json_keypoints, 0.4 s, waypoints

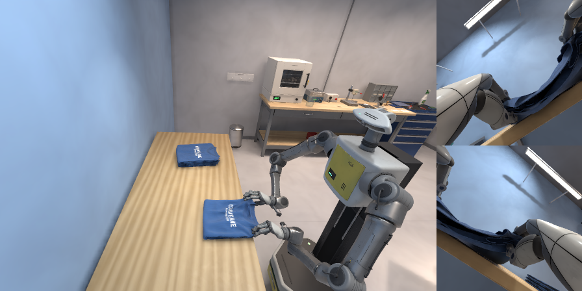R 555 -107 29, 91 0 -42, 42 0 91, 9, tips 22 67 121, 25 93 136, 6 92 135, -11 93 132. L 555 101 29, 91 1 -42, -42 0 -91, 4, tips 16 -36 135, 26 -55 136, 8 -57 136, -11 -53 133. Base. Camera 866 780 963, -9 -86 -50, -100 6 7
{"right": {"points": [446.0, -107.2, 79.2, 548.8, -107.1, 15.6, 561.0, -107.1, 42.0], "thumb": [22.5, 67.4, 121.0], "index": [25.2, 93.0, 135.9], "middle": [6.4, 92.3, 135.5], "ring": [-11.2, 92.9, 131.7]}, "left": {"points": [446.1, 99.6, 79.2, 549.9, 100.5, 17.9, 559.9, 100.5, 39.4], "thumb": [16.1, -36.3, 135.3], "index": [26.4, -55.1, 136.0], "middle": [7.5, -57.1, 136.1], "ring": [-11.3, -53.2, 132.5]}, "base": [0.0, 0.0, 0.000]}

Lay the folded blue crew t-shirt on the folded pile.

{"right": {"points": [446.0, -107.2, 79.2, 544.5, -107.1, 6.4, 565.3, -107.1, 51.3], "thumb": [17.2, 42.6, 134.8], "index": [25.1, 89.9, 135.9], "middle": [6.3, 84.7, 135.5], "ring": [-11.2, 86.4, 131.7]}, "left": {"points": [446.0, 99.6, 79.2, 550.7, 100.5, 19.6, 559.1, 100.5, 37.7], "thumb": [20.7, -74.0, 118.6], "index": [19.5, -34.3, 126.0], "middle": [5.6, -46.1, 130.5], "ring": [-11.2, -51.2, 131.7]}, "base": [-0.2, 0.0, 0.000]}
